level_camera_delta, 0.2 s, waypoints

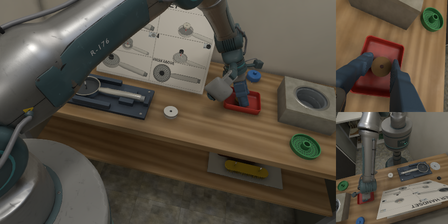R 327 611 620, 44 88 -19, -25 -8 -96, 46. Base. Camera 642, 7 74 67, 100 -9 0

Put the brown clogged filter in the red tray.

R499508499500500500491 B500500500
